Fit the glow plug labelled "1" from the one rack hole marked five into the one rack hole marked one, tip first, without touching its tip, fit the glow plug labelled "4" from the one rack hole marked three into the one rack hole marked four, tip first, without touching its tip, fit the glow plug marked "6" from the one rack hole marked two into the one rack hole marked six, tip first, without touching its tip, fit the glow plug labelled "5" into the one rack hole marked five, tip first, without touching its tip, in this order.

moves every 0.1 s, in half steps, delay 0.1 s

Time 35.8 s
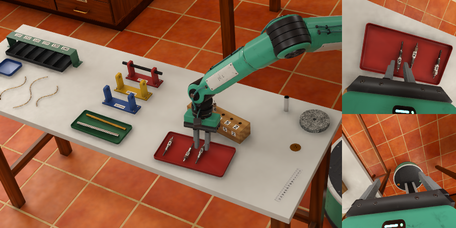C543 R575786712500600500565500576110e644740775 L487848579491597479407499538025e554730562

hold
hold
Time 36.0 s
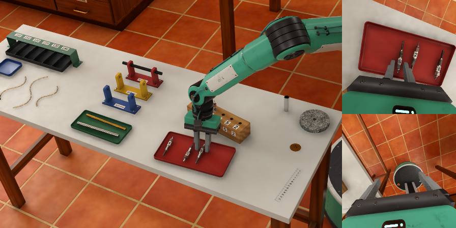C543 R575786712500600500565500576110e644740775 L487849579491597479407499538025e554731562

L504496499500500500476
hold
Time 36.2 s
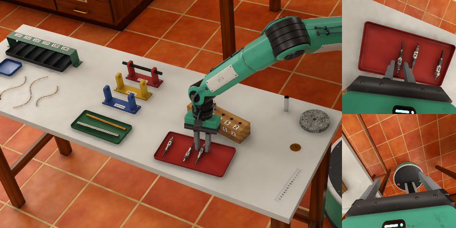C543 R575786712500600500565500576110e644740775 L487849579491597479407499538023e554731562

hold
hold
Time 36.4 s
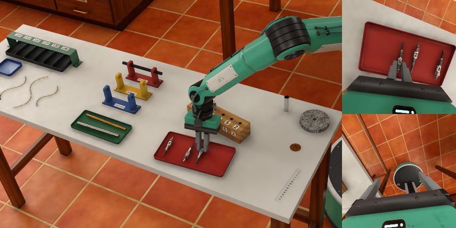C543 R575786712500600500565500576110e644740775 L487849579491597479407499538013e554731562

hold
L502496501
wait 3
L502478501e503488505
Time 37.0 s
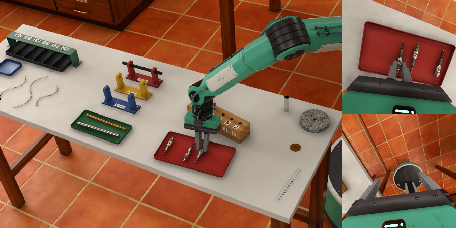C543 R575786712500600500565500576110e644740775 L487849579491597479407499538013e554731562

L504456501504498501500
L504436501514494502500
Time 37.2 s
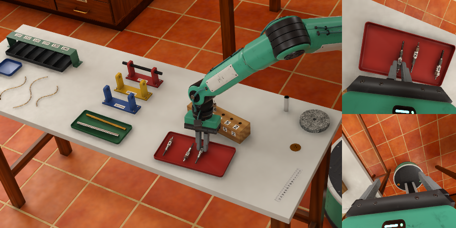C543 R575786712500600500565500576110e644740775 L487846579490597479407499538013e556728562

L504430501524488502500
L504426501531486502500
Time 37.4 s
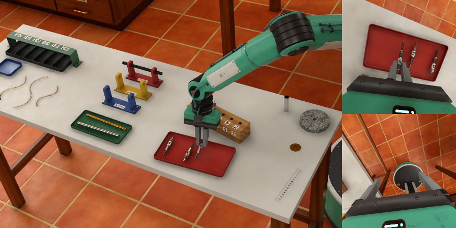C543 R575787713500600500565500576110e644740776 L487839579490598486406496535013e561726557

L504424501534484503500
L504426501534484503500e549494455
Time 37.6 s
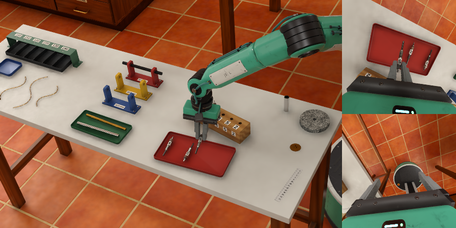C543 R575786712500600500565500576110e644740776 L487832579490599497405491528013e567725551

L505428503534484503500
L509432506534484503500
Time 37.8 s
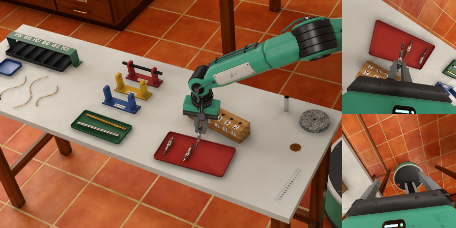C543 R575786712500600500565500576110e644740776 L487824579488599509403487521013e573723546

L510440509534484503500
L516450510534486503500
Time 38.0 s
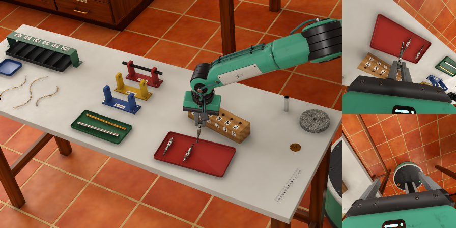C543 R575786712500600500565500576110e644740776 L488817580486597521402483513013e578724542

L519456513534486503500
L524462519534484503500
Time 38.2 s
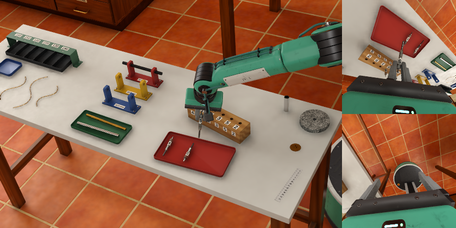C543 R575786712500600500565500576110e644740776 L490812581483593532402481505013e583725538

L527470522535484501500e543534458
L531478523534484503500e549552449
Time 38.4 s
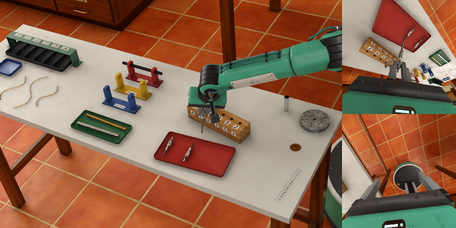C543 R575786712500600500565500576110e644740776 L492809583480588543402480497013e588727534

L534484526534484503500e549562449
L538488529534484503500e550562453
